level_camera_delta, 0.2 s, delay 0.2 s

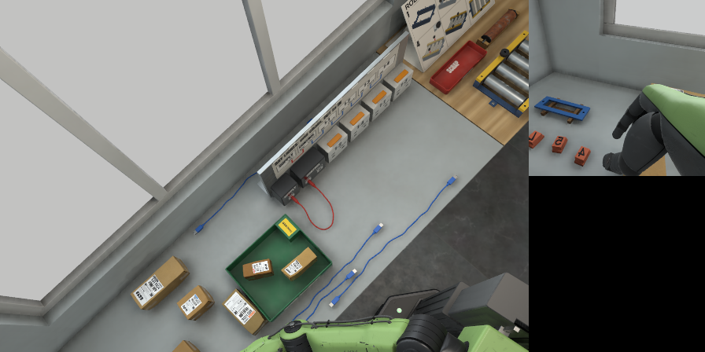R -520 1472 -111, -38 88 -29, -68 -5 73, 13, tips 15 27 125, 15 66 126, 6 43 74, -10 40 66. Base. Camera 1621, -14 93 33, 99 15 0

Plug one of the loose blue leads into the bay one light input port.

R501499503500500500501t500500500i499501500m500500500r500500500 B508500479
